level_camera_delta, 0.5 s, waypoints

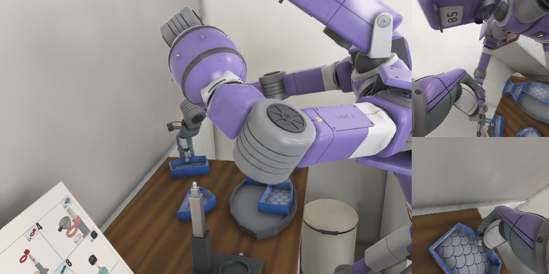R -120 588 1199, 3 100 -7, -37 8 92, 0, tips 16 41 124, 23 55 125, 4 53 125, -13 51 122. L 9 245 855, -13 90 42, -68 22 -69, 16, tips 15 -31 125, 21 -63 125, 4 -62 125, -13 -63 121. Base. Camera 1417, -3 39 92, 100 8 0

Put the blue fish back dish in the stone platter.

R510460480499488500500t504534481i497480491m500489495r501494497 L500500501500500500501t501501499m500500500r500501500 B500500500
